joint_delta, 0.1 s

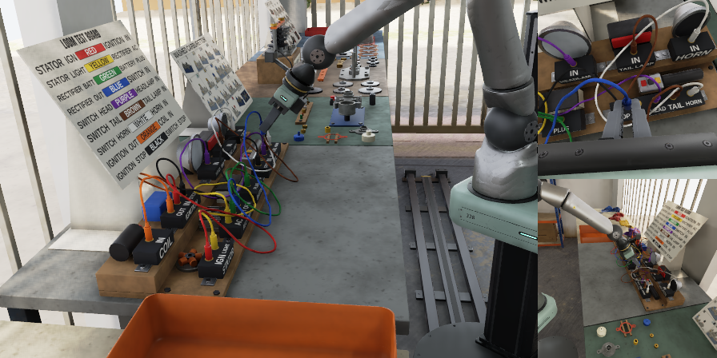R joints 11 16 -39 112 6 19 8, 426 -422 135, 32 -52 -79, -85 -53 0, 10. Torso joints 424. Base. Camera 1241 560 527, -59 -71 -39, -75 65 -5

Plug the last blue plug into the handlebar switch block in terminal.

R648509630531651413281490 B500500500
